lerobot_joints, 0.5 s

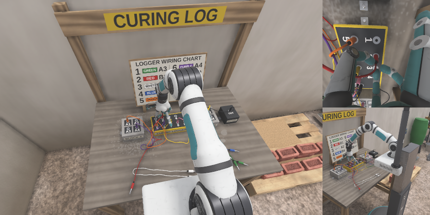R joints -4 61 79 -1 40 57, 679 45 101, 0 -1 -100, 62 -79 1, 20, tips 0 -19 132, 111 -36 131, 11 14 132, -10 14 132, -108 -35 133. Torso joints 883. Base. Camera 21 174 975, 63 -12 -77, -18 -98 0
{"j1.pos": -4.3, "j2.pos": 60.8, "j3.pos": 79.1, "j4.pos": -0.9, "j5.pos": 39.9, "j6.pos": 57.0, "grip.pos": 13, "thumb_x.pos": 0.0, "thumb_y.pos": -18.7, "thumb_z.pos": 132.3, "index_x.pos": 111.2, "index_y.pos": -35.9, "index_z.pos": 130.6, "middle_x.pos": 10.7, "middle_y.pos": 14.1, "middle_z.pos": 131.9, "ring_x.pos": -10.3, "ring_y.pos": 14.4, "ring_z.pos": 132.1, "little_x.pos": -108.4, "little_y.pos": -35.2, "little_z.pos": 133.2, "t1.pos": 883.2, "forward.pos": 0.0, "left.pos": 0.0, "turn_left.pos": 0.0}

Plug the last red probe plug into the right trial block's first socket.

{"j1.pos": -6.9, "j2.pos": 46.7, "j3.pos": 91.8, "j4.pos": -0.8, "j5.pos": 41.2, "j6.pos": 51.2, "grip.pos": 25, "thumb_x.pos": 0.0, "thumb_y.pos": -28.5, "thumb_z.pos": 132.4, "index_x.pos": 112.9, "index_y.pos": -36.1, "index_z.pos": 129.2, "middle_x.pos": 16.3, "middle_y.pos": 22.6, "middle_z.pos": 132.3, "ring_x.pos": -16.2, "ring_y.pos": 22.4, "ring_z.pos": 132.1, "little_x.pos": -113.2, "little_y.pos": -36.6, "little_z.pos": 128.6, "t1.pos": 883.6, "forward.pos": -0.2, "left.pos": -0.1, "turn_left.pos": 0.0}
